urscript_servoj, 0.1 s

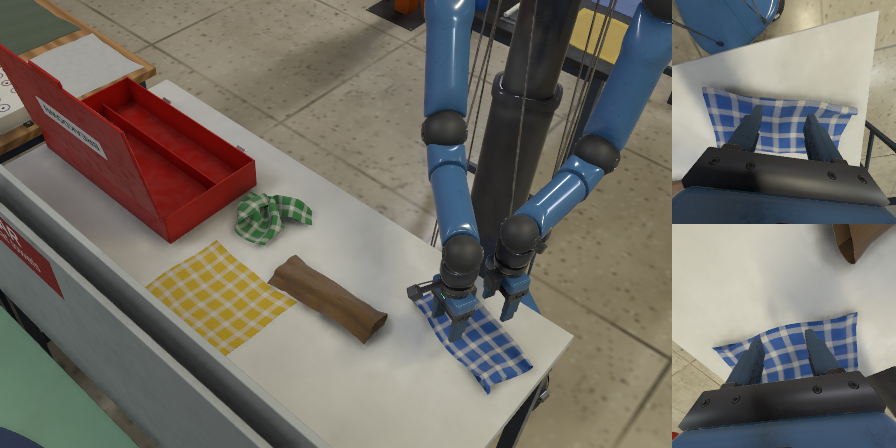R joints -19 26 64 0 -89 -114, 559 -46 74, 0 0 -100, -73 -68 -1, 58. L joints -23 10 86 0 -96 -24, 469 49 74, 1 0 -100, 73 68 1, 58. Torso joints 826. Base. Camera 1490 -24 1305, -66 -20 -72, -31 95 3
servoj([-0.3392, 0.4452, 1.1124, 0.0017, -1.5524, -1.9860]) # right
rq_move(98) # right
servoj([-0.4087, 0.1805, 1.4972, -0.0068, -1.6705, -0.4133]) # left
rq_move(97) # left
set_torso([0.826])
set_base([0.000, 0.000, 0.0000])

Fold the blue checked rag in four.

servoj([-0.3420, 0.4612, 1.0791, -0.0033, -1.5424, -2.0267]) # right
servoj([-0.4112, 0.1840, 1.4883, 0.0017, -1.6671, -0.3750]) # left
set_base([0.000, 0.000, 0.0004])
